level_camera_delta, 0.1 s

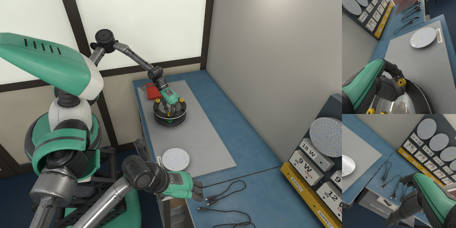R 14 588 288, 0 100 0, 96 0 27, 96, tips 15 -12 123, 21 106 124, 4 106 125, -13 107 122, -28 104 102. L -16 701 791, 0 100 1, -75 -1 67, 17, tips 15 -31 124, 25 -63 126, 6 -63 125, -9 -40 60, -21 -40 54. Base. Camera 1605, -1 67 74, 100 1 0

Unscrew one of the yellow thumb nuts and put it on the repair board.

R500500500t500500500 L499500500500467500485t503486496i497510497m500506497r500499497l500500498 B500500500
